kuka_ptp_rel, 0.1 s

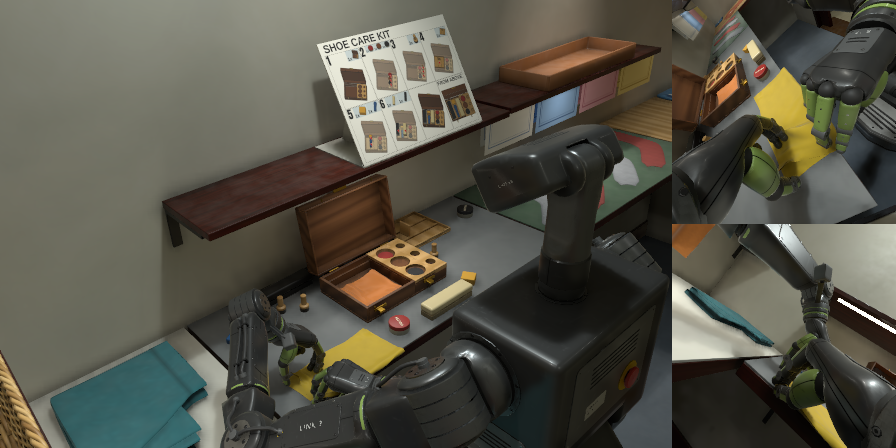R joints 37 8 -89 101 -43 -66 83, 426 153 16, 64 31 -70, 64 31 71, 0, tips 14 36 125, 24 46 124, 6 49 126, -10 43 56, -22 42 51. L joints 54 32 -50 81 82 -84 -54, 503 138 22, -1 10 -100, 0 100 10, 54, tips 15 -13 124, 23 -84 124, 6 -79 125, -10 -40 65, -22 -39 57. Torso joints 375. Base. Camera -331 658 913, 69 -54 -48, -64 -77 -6

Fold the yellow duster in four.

R: PTP_REL {A1 0.40, A2 0.01, A3 -0.25, A4 0.10, A5 0.30, A6 -0.25, A7 0.15}
R: GRIP(0.1)
L: PTP_REL {A1 -0.68, A2 0.70, A3 1.18, A4 0.03, A5 1.61, A6 0.39, A7 -0.97}
L: GRIP(53.3)
L: SET_index({index_x 0.7, index_y 4.5, index_z 1.5})
